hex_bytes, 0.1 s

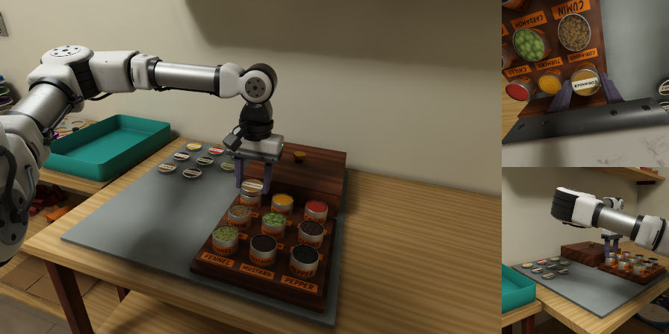R 21 350 562, 0 100 0, -95 0 32, 52. Base. Camera 1302, 2 48 88, 100 -5 0

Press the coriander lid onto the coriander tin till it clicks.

80380480D800800800ADA800800800
